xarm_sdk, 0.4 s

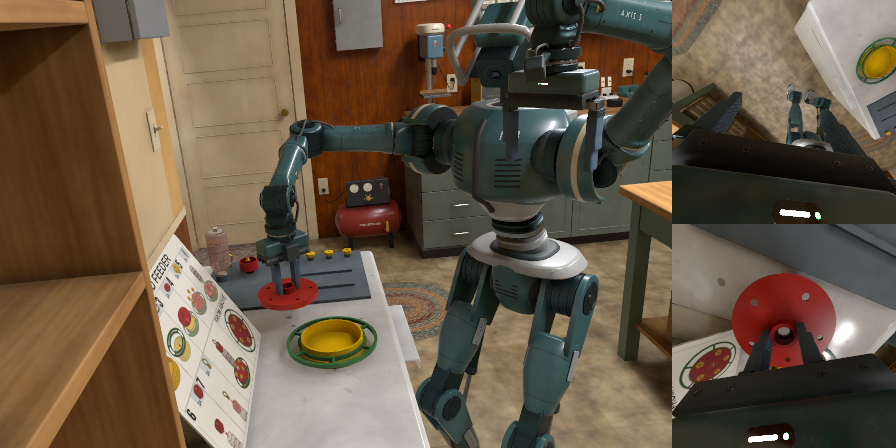R 520 -256 94, 0 -1 -100, -99 11 0, 34. L 435 318 444, 0 0 -100, 0 -100 0, 110. Base. Camera 1187 716 653, -61 -72 -34, -74 67 -8
right.set_servo_cartesian([520.1, -256.2, 93.6, -179.9, -0.4, -96.5])
right.set_gripper_position(264)
left.set_servo_cartesian([434.6, 318.0, 443.9, -180.0, 0.0, 0.0])
left.set_gripper_position(850)
base.move(0.0, 0.0, 0.0)

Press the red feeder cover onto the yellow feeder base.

right.set_servo_cartesian([548.8, -160.2, 97.9, -179.6, 0.1, -101.2])
right.set_gripper_position(2)
left.set_servo_cartesian([434.7, 318.1, 443.7, -180.0, 0.0, 0.0])
base.move(-0.2, -0.1, 0.0)
